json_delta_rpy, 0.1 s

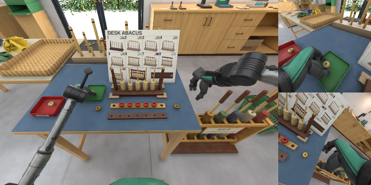R 480 -247 123, -1 0 -100, 100 0 -1, 41, tips 15 19 125, 24 74 125, 6 75 126, -10 40 66, -22 39 59. L 576 278 18, 49 -23 -84, -44 -90 0, 22, tips 16 -21 124, 15 -73 126, 6 -43 74, -10 -40 66, -22 -39 60. Base. Camera 158 0 474, 68 0 -74, 0 -100 0

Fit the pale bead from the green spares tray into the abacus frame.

{"left": {"position": {"x": -0.1, "y": 0.2, "z": 1.2}, "grip": 0.15, "thumb": {"thumb_x": -0.1, "thumb_y": -2.8, "thumb_z": 0.0}, "index": {"index_x": 0.1, "index_y": 2.9, "index_z": 0.0}}}
